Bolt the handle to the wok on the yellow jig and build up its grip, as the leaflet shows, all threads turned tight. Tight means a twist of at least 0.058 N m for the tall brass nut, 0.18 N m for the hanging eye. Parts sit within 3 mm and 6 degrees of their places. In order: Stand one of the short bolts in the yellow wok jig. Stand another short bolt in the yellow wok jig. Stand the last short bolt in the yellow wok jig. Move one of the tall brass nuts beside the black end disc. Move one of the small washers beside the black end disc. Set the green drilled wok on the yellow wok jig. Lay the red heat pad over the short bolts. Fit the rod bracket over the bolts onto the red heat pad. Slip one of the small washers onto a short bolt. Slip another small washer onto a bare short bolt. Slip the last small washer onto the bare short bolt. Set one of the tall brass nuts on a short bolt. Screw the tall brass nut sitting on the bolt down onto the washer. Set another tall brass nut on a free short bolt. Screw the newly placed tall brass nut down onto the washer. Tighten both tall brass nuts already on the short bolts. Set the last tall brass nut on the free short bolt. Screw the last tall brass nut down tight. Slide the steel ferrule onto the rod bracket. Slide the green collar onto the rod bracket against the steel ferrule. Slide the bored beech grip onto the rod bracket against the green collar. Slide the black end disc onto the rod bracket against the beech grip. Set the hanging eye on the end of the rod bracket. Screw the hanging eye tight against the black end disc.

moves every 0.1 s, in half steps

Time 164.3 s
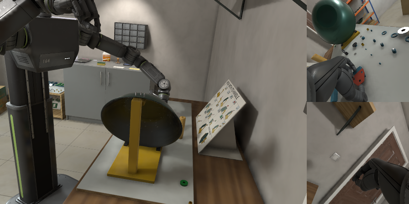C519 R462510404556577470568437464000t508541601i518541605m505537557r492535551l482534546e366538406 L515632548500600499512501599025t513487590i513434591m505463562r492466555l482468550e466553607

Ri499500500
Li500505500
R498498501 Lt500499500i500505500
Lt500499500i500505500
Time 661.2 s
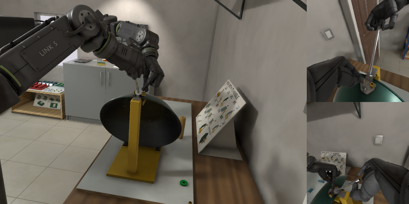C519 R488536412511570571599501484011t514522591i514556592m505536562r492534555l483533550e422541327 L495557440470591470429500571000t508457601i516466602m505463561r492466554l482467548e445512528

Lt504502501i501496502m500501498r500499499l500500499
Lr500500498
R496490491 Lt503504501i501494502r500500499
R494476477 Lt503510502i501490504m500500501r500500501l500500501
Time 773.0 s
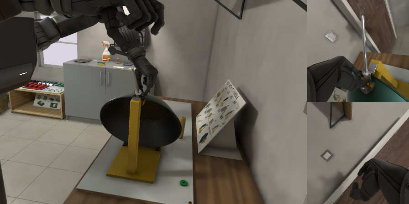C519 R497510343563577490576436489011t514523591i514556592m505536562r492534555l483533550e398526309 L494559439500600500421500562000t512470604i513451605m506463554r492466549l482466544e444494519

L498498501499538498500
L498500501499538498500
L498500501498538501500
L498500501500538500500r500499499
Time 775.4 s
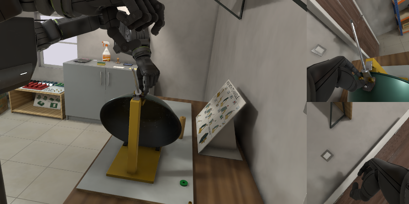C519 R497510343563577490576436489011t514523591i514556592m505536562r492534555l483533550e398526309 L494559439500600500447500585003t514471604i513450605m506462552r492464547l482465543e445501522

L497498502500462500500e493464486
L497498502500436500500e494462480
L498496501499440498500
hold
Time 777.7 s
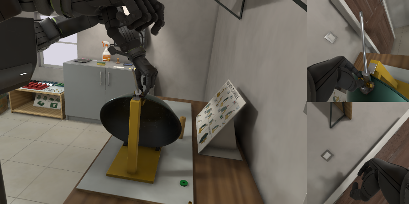C519 R497510343563577490576436489011t514523591i514556592m505536562r492534555l483533550e398526309 L494559439500600500423500564000t512469604i513453605m505463556r492466550l482466545e444495520

Li504519491m500500498r500499498
hold
Lt504480491m500499498l500499499
L497500502500502500500
L498498504500512500500r499499499
L498498504500524500500
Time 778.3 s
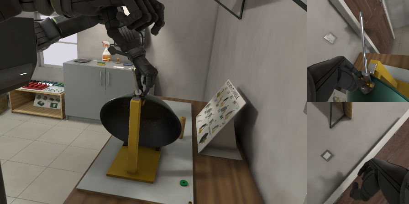C519 R497510343563577490576436489011t514523591i514556592m505536562r492534555l483533550e398526309 L494559439501600500424500565000t512469604i513452605m505462553r492465548l482465543e444495520

L499498503500534500500
L499498503500538500500
L499498503500538500500
L498500501498538501500
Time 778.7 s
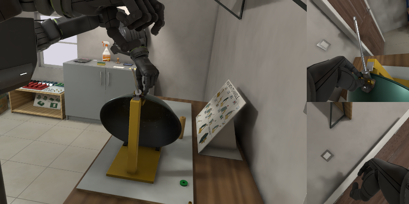C519 R497510343563577490576436489011t514523591i514556592m505536562r492534555l483533550e398526309 L494559439500600500439500579000t514469604i513452605m505462553r491465547l482465543e445499522

L498498501498538501500
L497498502500536500500
L497498502500526500500
hold
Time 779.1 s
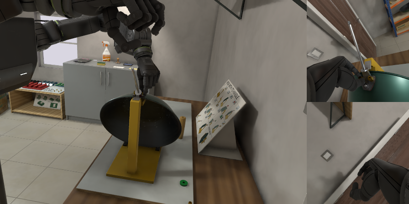C519 R497510343563577490576436489011t514523591i514556592m505536562r492534555l483533550e398526309 L494559439500600500456500590000t516469604i513452605m505462553r491465547l482465543e446504523

Lt499480492r500499499
hold
hold
Lt498481492
L497500499500506500500
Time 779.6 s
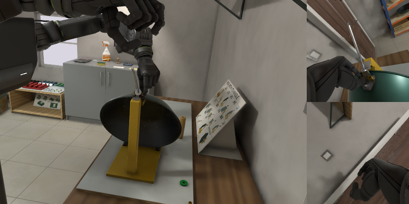C519 R497510343563577490576436489011t514523591i514556592m505536562r492534555l483533550e398526309 L494559439500600500458500591000t516469604i513452605m505462553r491464547l482465543e446505523

L497500499500516500500
L498498501500518500500t497481491
hold
L498498501499506498500
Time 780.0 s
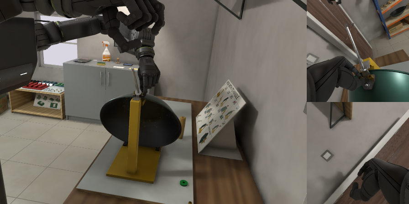C519 R497510343563577490576436489011t514523591i514556592m505536562r492534555l483533550e398526309 L494559439500600500466500594000t516469604i513452605m505462553r491464547l482465543e447507523

hold
hold
hold
L497498499500508500500t496480491i504520490
L497498499500514500500
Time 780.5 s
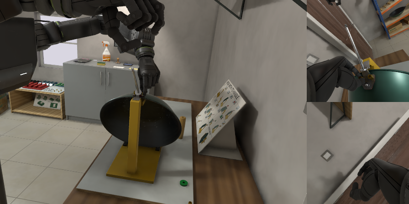C519 R497510343563577490576436489011t514523591i514556592m505536562r492534555l483533550e398526309 L494559439500600499467501594000t516469604i513452605m505462553r491464547l482465543e447507523

L497498499500514500500
hold
hold
Lt498480491i503517492
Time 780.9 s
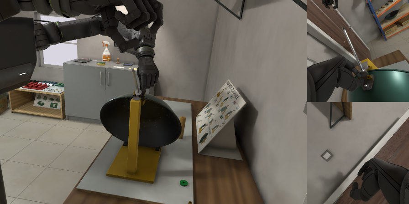C519 R497510343563577490576436489011t514523591i514556592m505536562r492534555l483533550e398526309 L493559439500600499473501596000t513468604i514454604m505462553r491464547l482465543e447508523

hold
L502500503
L498500501
hold
hold
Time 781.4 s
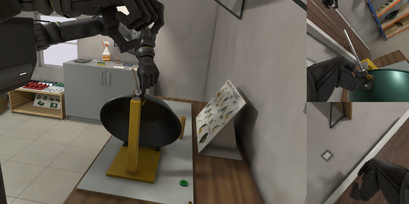C519 R497510343563577490576436489011t514523591i514556592m505536562r492534555l483533550e398526309 L493559439500600499473501596000t513468604i514454604m505462553r491464547l482465543e447508523

hold
L498498501
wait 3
Lt499486494i502512495
Lt499496499i500504499
Lt500501500i500499500
L498500501t500501500i500499500
Lt500501500i500498500
hold
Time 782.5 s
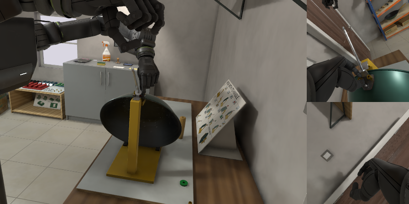C519 R497510343563577490576436489011t514523591i514556592m505536562r492534555l483533550e398526309 L494559439500600499473501596002t514471604i514452605m505462553r491464547l482465543e447508523

hold
hold
Lt500500499
Lt499500499i500500499
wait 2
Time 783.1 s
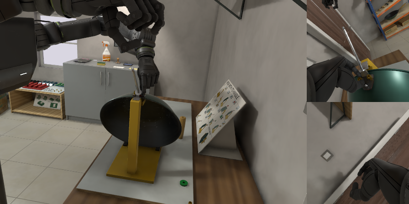C519 R497510343563577490576436489011t514523591i514556592m505536562r492534555l483533550e398526309 L494559439500600499473501596003t513472603i514451604m505462553r491464547l482465543e447508523

Lt499503501i499496501m500501510r500502509l501502507
Lt500496499i500502499m500501509r500502508
Lt501488497i501510497m500501505r500501505l500501504
Lt502481493i503518493m500500498r500500498l500500498
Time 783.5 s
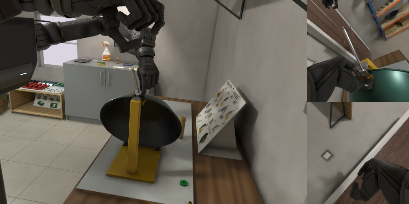C519 R497510343563577490576436489011t514523591i514556592m505536562r492534555l483533550e398526309 L494559439500600499473501596000t513470603i514451603m505463561r492466554l482467549e447508523

Lt501487495i502511496r500500498l500500498
L500490500500498500500t501489496i501509497m500500497r500500498l501500498
L501480502500496500500t500492498i500507498m500500497r500500498l501499498
L504474502500486500500t499498500i499501500
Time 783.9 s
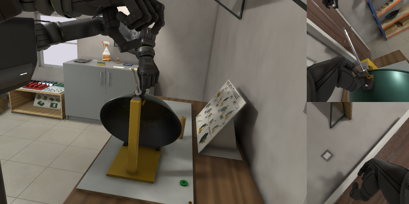C519 R497510343563577490576436489011t514523591i514556592m505536562r492534555l483533550e398526309 L494559439500600500473500596000t514469603i514453604m505463557r492466551l482467547e447508523

L505478504500474500500t498499500i499500500m500500498r500500498l500500498
L502488503500464500500t499503501i499497501r500499499l500500499
L499492503500458500500t499507502i499493502m500500505r500500504l500501503
L498492504500458500500m500500505e489464495
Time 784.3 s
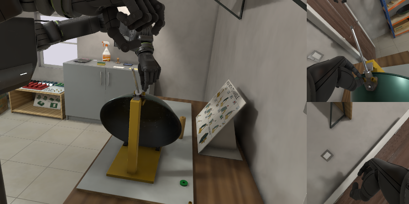C519 R497510343563577490576436489011t514523591i514556592m505536562r492534555l483533550e398526309 L495556439500600500458500591000t513468603i514453604m505463555r492465549l482466545e446504523

L497494502500470500500t500505501
Lm500500502
Lm500500502r500500502l500500501
Ll500500501
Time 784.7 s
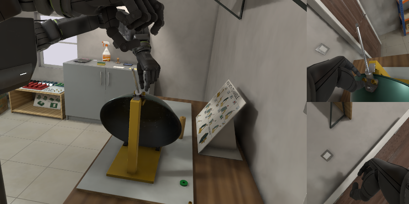C519 R497510343563577490576436489011t514523591i514556592m505536562r492534555l483533550e398526309 L494555439500600500444500583005t513473605i513447605m505464560r492466554l482467548e445500523

Lm500500502l500500501
L497498502500502500500l500500501
L493500500500506500500
L493500500500502500500
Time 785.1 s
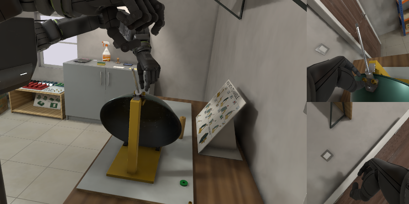C519 R497510343563577490576436489011t514523591i514556592m505536562r492534555l483533550e398526309 L494555439500600500445500583005t513474605i513447605m506464562r492466555l482467549e445500523

L496498501500486500500
L497494502500470500500
L498492501502460499500
L498492501500456500500
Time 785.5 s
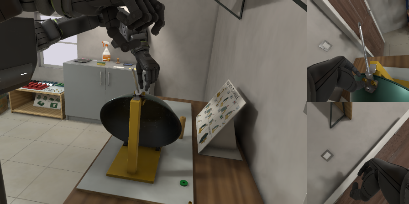C519 R497510343563577490576436489011t514523591i514556592m505536562r492534555l483533550e398526309 L494555439500600500437500578005t513474605i513447605m506464562r492466555l482467549e444498522

L499494503500456500500e495468482
L499494503499462498500
L499496503500470500500
L499496503500480500500
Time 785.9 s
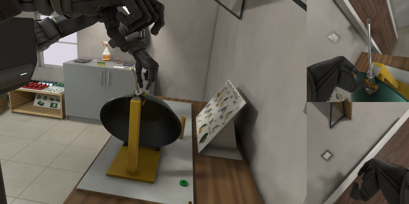C519 R497510343563577490576436489011t514523591i514556592m505536562r492534555l483533550e398526309 L494554439500600500419500559005t513474605i513447605m506464562r492466555l482467549e443493520

hold
L497498502
hold
hold
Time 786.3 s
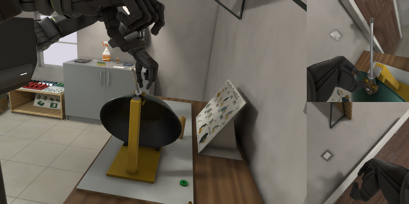C519 R497510343563577490576436489011t514523591i514556592m505536562r492534555l483533550e398526309 L494554439500600500417500555005t513474605i513447605m506464562r492466555l482467549e443492519

hold
Li500499500
Lt500507501i500492502m499499504r500500502l501500501
Lt500519502i500480502m498492524r500502515l502503508
Lt500527500i501473500m497469539r497483540l500496529
Lt500528498i504477498m497450536r496456544l496471540
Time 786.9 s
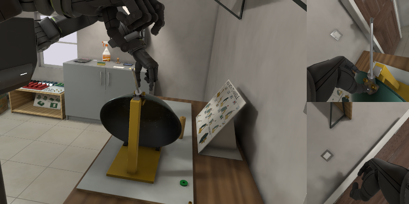C519 R497510343563577490576436489011t514523591i514556592m505536562r492534555l483533550e398526309 L494554439500600500417500555024t512485606i513434608m505461577r492468564l483469555e443492519

Lt500521497i505482497m500454519r496444530l493446528
Lm501479504r500458508l494452510
Lm501490499r502484499l497470495
Lr502494498l500490496
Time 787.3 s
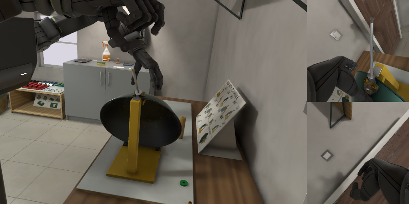C519 R497510343563577490576436489011t514523591i514556592m505536562r492534555l483533550e398526309 L494554439500600500417500555081t513510603i518412604m503415605r489413603l476417589e443492519

Lt500496501i500506501m500504500r500503499l501506503
Lt500490501i500512501m500512500r500509500
Lt500485501i500513500m500512500r500512500l500511504
Lt500487500i500511500m500512500r500513500l500511501
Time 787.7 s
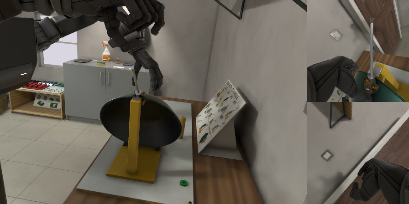C519 R497510343563577490576436489011t514523591i514556592m505536562r492534555l483533550e398526309 L494554440500600500417500555066t513501605i518423606m503422605r490421602l477425592e443492519

Lt500489500i500511500m500512500r500512500l500511500
Lt500489500i500512500m500512500r500512500l500508499
Lt500488500i500511500m500512500r500512500l499508499
Lt500489500i500512500m500512500r500512500l500510500
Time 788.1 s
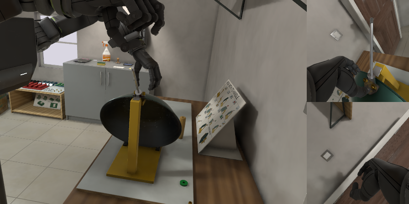C519 R497510343563577490576436489011t514523591i514556592m505536562r492534555l483533550e398526309 L494554439500600500417500555042t513489605i518435605m503434605r490434602l477436592e443492519

Lt500490500i500511500m500512500r500512500l500505500
Lt500490500i500506500m500505500r500505500l500505500
Lt500496500i500504500m500504500r500504500
Lt500496500
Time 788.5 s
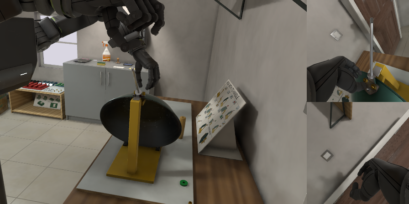C519 R497510343563577490576436489011t514523591i514556592m505536562r492534555l483533550e398526309 L494554439500600500417500555017t513476605i518446606m503446605r490445602l477445592e443492519

Lt500496498i500504499m500503499
Lt500498500i500501500m500501500
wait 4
L498506501500498500500
L497512502500496500500
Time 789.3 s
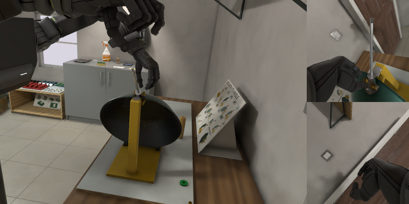C519 R497510343563577490576436489011t514523591i514556592m505536562r492534555l483533550e398526309 L494554440500600500416500555013t513474605i518448606m503448605r490447602l477445592e443492519

L497518502
L497518502
L498516501
L498514501
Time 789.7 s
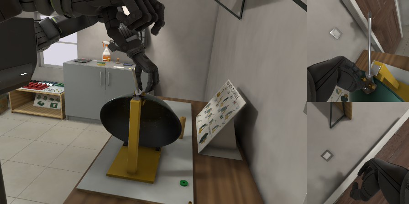C519 R497510343563577490576436489011t514523591i514556592m505536562r492534555l483533550e398526309 L494557440500600500416500554013t513474605i518448606m503448605r490447602l477445592e444493519

L498512501
L497510502
hold
hold
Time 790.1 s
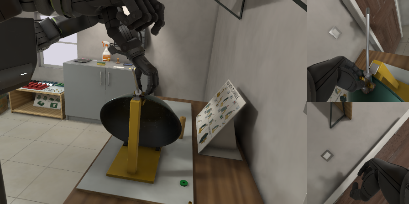C519 R497510343563577490576436489011t514523591i514556592m505536562r492534555l483533550e398526309 L494559440500600500416500554013t513473605i518448606m503448605r490447602l477445592e444494519

hold
hold
Lt500502500
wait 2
Lt500496500i500506500m500505500r500505500l500505500
hold
Li500507500m500506500r500505500l500505500
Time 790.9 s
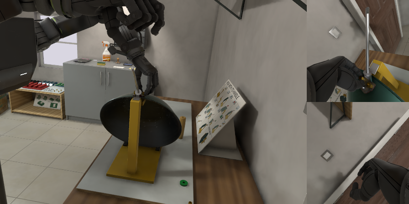C519 R497510343563577490576436489011t514523591i514556592m505536562r492534555l483533550e398526309 L494559440500600500416500554007t513471604i518450606m503451606r490450602l476449592e444494519

Lt500496500i500502499m500506500r500505500l501505500
Lt500501500m500506500r500505500l500505500
Lt501491497i499509497m500502499r500507500l500507500
Lt502481492i499516495m501503497l500505500
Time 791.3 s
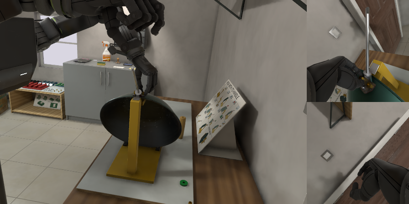C519 R497510343563577490576436489011t514523591i514556592m505536562r492534555l483533550e398526309 L494559440500600500416500554003t513470604i518451606m503457605r489456602l476455592e444494519

Lt503472486i498521492m501504496
L498498501t503476488i498519492
Lt503480492i497517493m500501500r500502500l500501500
Lt505483493r500501500
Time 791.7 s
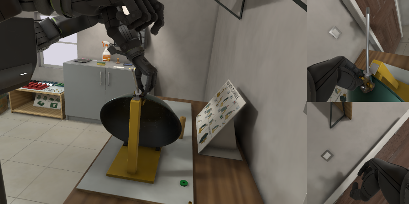C519 R497510343563577490576436489011t514523591i514556592m505536562r492534555l483533550e398526309 L494559440500600500416500554000t511466603i518451607m504460602r490460602l477458592e444494519

Lt506481492i498518492
Lt506478490i498520492m500501499
Lt506481491i499518492
Lt507477489i501520492
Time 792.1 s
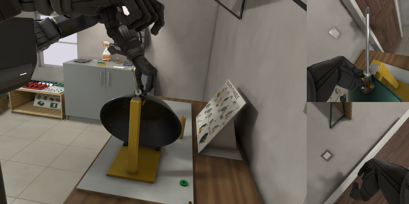C519 R497510343563577490576436489011t514523591i514556592m505536562r492534555l483533550e398526309 L494559439500600500416500554000t511467604i519452607m504461602r490461602l476459592e444494519

Lt507475488i497520491m500501500
Lt507474487i495520491
Li496521490
Lm500501499
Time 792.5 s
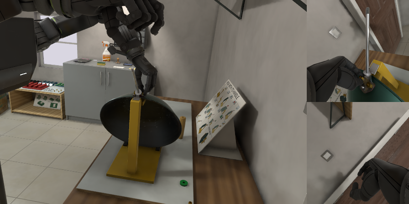C519 R497510343563577490576436489011t514523591i514556592m505536562r492534555l483533550e398526309 L494559440500600500416500554000t511466604i518452607m504461602r490461602l476459592e444494519

hold
hold
L498498501502512499500
L500498500502524499500
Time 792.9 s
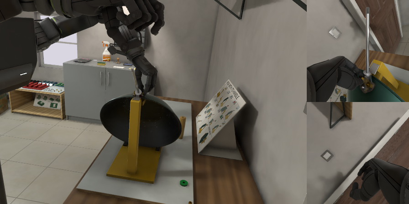C519 R497510343563577490576436489011t514523591i514556592m505536562r492534555l483533550e398526309 L494559440500600500416500555000t511466604i520452607m504461602r490461602l476459592e444494519

L501498502500534500500t509475487i496522490e501512509
L501500502500538500500
L500500500499538498500
L499500498499536498500
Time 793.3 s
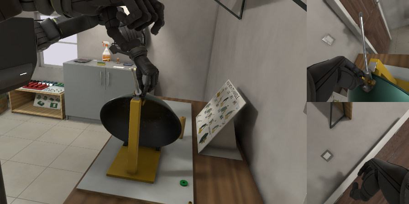C519 R497510343563577490576436489011t514523591i514556592m505536562r492534555l483533550e398526309 L494559440500600500427500569000t513467604i520452607m504461602r490461602l476459592e444497521

L499500498500526500500
hold
hold
L497498499
